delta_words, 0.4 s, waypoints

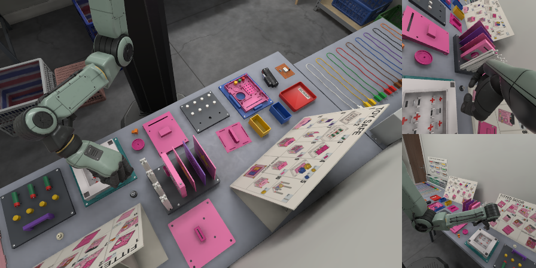R -261 687 191, -5 95 -30, 99 2 -11, 9, tips 22 36 128, 24 76 130, 8 52 89, -13 48 79. Base. Camera 770, 1 89 45, 100 -1 0

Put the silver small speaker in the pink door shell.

R right 24 down 8 near 8 tipnear 7 ccw 27 tipright 2 open 1t500500500i500500500m500500500r500500500
